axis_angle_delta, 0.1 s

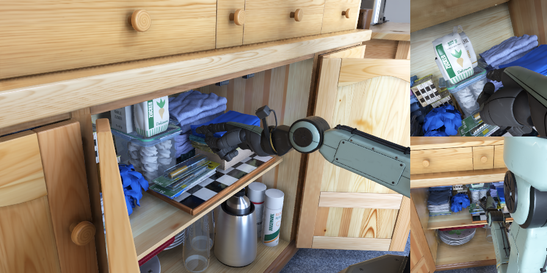R 145 -576 149, 59 -59 -55, -66 -74 9, 0, tips 35 99 103, 33 162 127, 7 48 77, -13 45 71. Camera 725 -98 497, -72 -59 -37, -63 77 2

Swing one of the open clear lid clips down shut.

position: -0.8 -0.4 -0.3; rotation: 0.11 -0.27 -0.96 2.9; thumb: 0.0 0.0 0.0; index: 0.0 0.2 -0.2; middle: 0.0 0.0 0.0; ring: 0.0 0.0 0.0
